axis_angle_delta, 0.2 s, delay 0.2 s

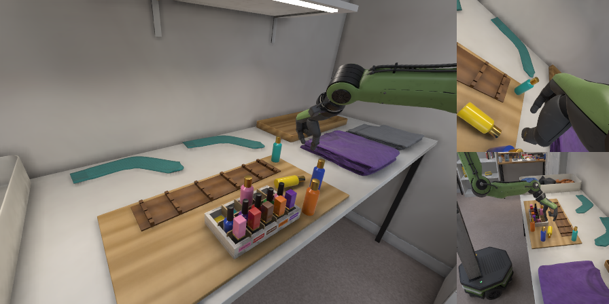R 444 -472 160, -12 -21 -97, 83 -56 2, 17, tips 15 24 124, 15 69 125, 6 44 74, -10 40 66. Base. Camera 306 155 418, 51 -74 -45, -81 -58 3

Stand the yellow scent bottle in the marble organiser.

position: 0.1 0.0 -4.6; rotation: -0.85 -0.07 -0.52 0.1; gripper: 1.7; thumb: 0.0 0.0 0.0; index: -0.1 0.0 0.0; middle: 0.0 0.0 0.0; ring: 0.0 0.0 0.0
base: 0.0 0.0 0.0
